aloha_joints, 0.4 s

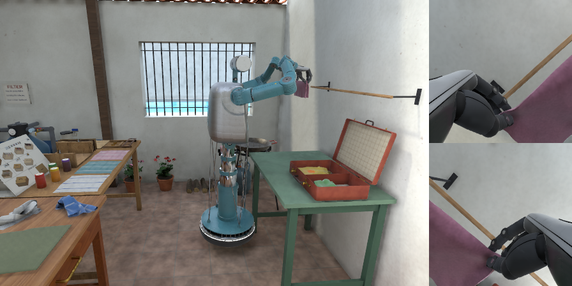R joints 107 25 -62 100 49 -99 61, 542 -95 612, 42 0 -91, 91 1 42, 0, tips 19 39 124, 28 52 125, 4 49 124. L joints 105 26 -58 102 47 -101 59, 540 114 612, 41 1 -91, -91 -1 -41, 1, tips 17 -39 124, 23 -54 125, 5 -55 125. Torso joints 400. Base. Camera -248 -1891 682, 7 96 -27, 100 -7 0
[1.828, 0.457, -1.017, 1.775, 0.823, -1.771, 1.023, 0.01, 0.017, -0.039, 0.124, 0.023, -0.054, 0.125, 0.005, -0.055, 0.125, 1.874, 0.434, -1.087, 1.752, 0.848, -1.722, 1.064, 0.00, 0.019, 0.039, 0.124, 0.028, 0.052, 0.125, 0.004, 0.049, 0.124, 0.400, 0.000, 0.000, 0.000]

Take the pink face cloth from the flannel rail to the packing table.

[1.685, 0.489, -1.039, 1.866, 0.850, -1.794, 1.092, 0.00, 0.019, -0.064, 0.112, 0.020, -0.037, 0.117, 0.005, -0.047, 0.121, 1.746, 0.475, -1.122, 1.841, 0.889, -1.739, 1.133, 0.00, 0.018, 0.063, 0.113, 0.020, 0.037, 0.118, 0.005, 0.043, 0.121, 0.399, 0.000, 0.000, 0.000]
